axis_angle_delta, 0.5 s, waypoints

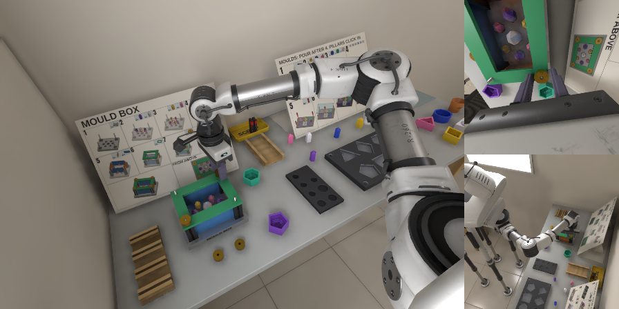R 702 137 104, 0 0 -100, 99 12 0, 35. Base. Camera 237 259 597, 70 -25 -67, -43 -90 -11

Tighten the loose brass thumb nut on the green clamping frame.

position: 0.0 0.0 0.0; rotation: 0.00 0.00 1.00 67.5
base: 0.0 0.0 0.0
